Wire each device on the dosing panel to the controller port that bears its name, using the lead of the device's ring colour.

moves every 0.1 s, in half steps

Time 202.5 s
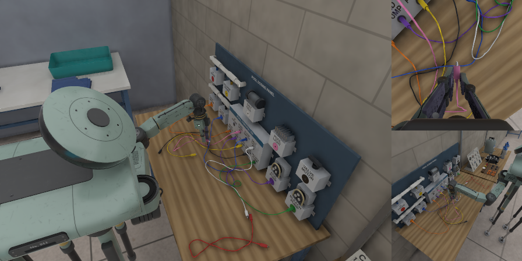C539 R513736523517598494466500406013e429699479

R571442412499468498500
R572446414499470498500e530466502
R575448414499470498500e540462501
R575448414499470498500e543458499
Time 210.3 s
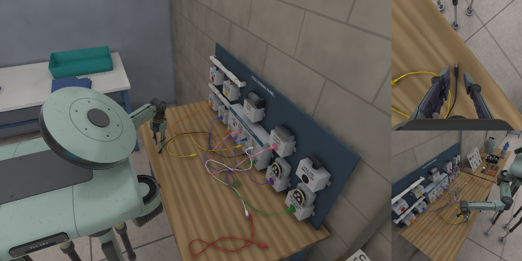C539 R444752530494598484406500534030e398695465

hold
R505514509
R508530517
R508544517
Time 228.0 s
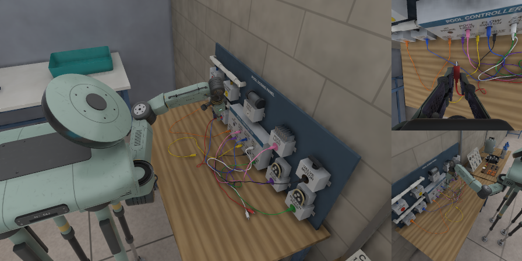C539 R529701526510594534533529410013e437673496

B499538499
B500540499
B500542499
B500543500
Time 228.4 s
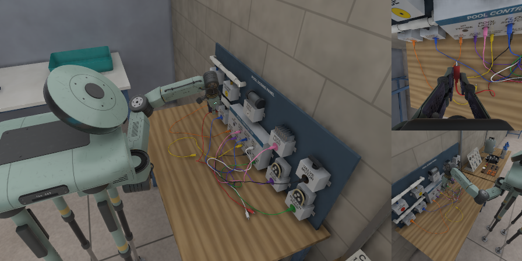C539 R523701543510594534533529410013e432673511

B500544500
B500546500
B500546499
B500546499
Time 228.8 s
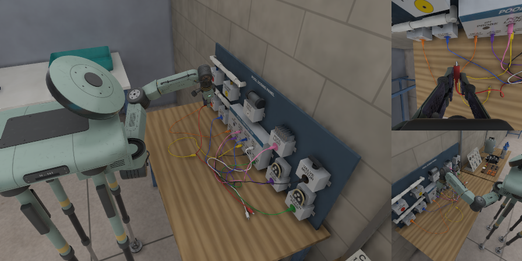C539 R516701561510594534532529410013e425673529

B499546500
B499547500
B500546500
B500545499
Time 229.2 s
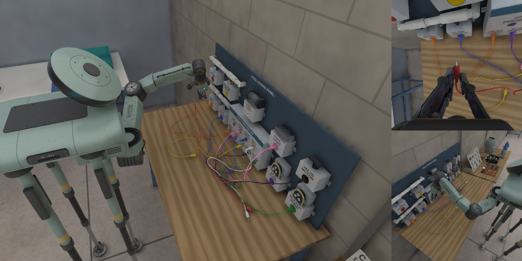C539 R509701579510594534532529410013e419674547

B500544499
B500544499
B500542500
B500540500
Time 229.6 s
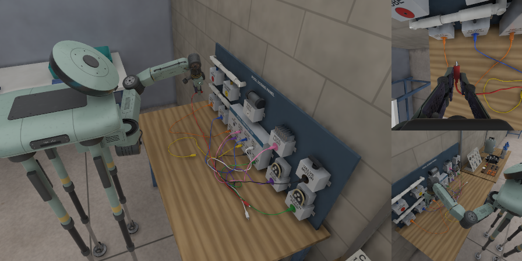C539 R503701596510594534532529410013e413673565

B500538500
B500536499
B499533500
B499531500
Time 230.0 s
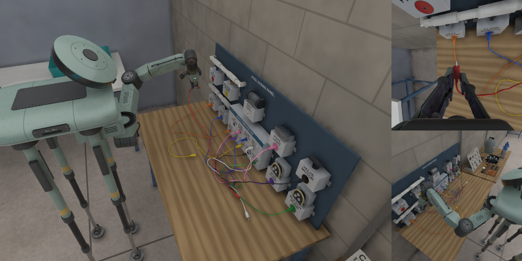C539 R498701610510594534532529410013e407673579

B500528500
B500525499
B500522499
B500519500
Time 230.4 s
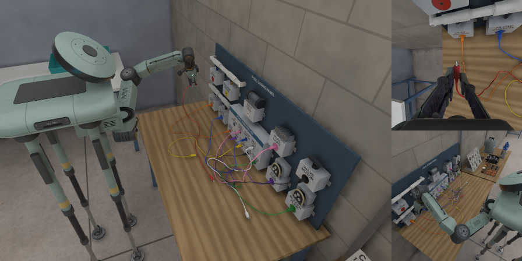C539 R495701620510594534532529410013e404674589

B500515500
B500512500
B500509500
hold
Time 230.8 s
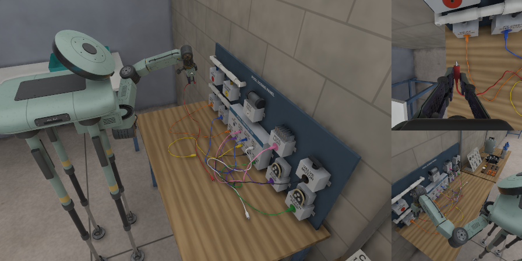C539 R493701625510594534532529410013e402673594

hold
hold
hold
hold
